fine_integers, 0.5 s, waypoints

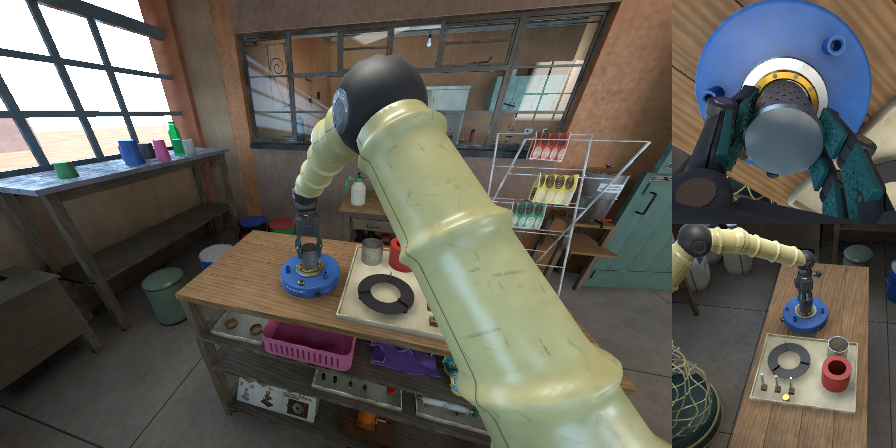R 866 -10 971, 2 0 -100, 0 -100 0, 56. Camera 141 -13 1435, 89 -12 -44, -13 -99 0
86642,-1017,97092,31395,44,293,5650

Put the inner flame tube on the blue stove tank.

86571,-1024,97080,31405,39,288,7326
